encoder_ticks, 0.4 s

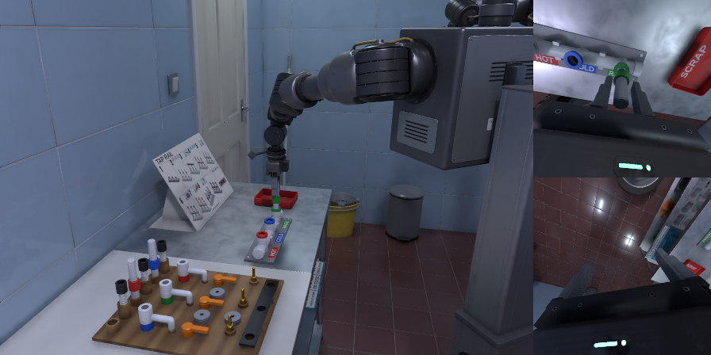R joints 120 43 -104 122 -84 22 168, 446 -282 450, 0 0 -100, 0 100 0, 110. L joints 79 9 -115 35 -65 15 -2, 656 240 141, 0 0 -100, 82 -57 0, 34. Torso joints 935. Camera -646 788 682, 88 -35 -33, -37 -93 -1
3414,2533,859,3442,1097,2296,3963,110,2944,2147,735,2450,1314,2215,2022,34,935

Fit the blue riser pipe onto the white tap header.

3414,2533,859,3442,1097,2296,3963,110,2970,2166,752,2491,1291,2203,2031,34,935
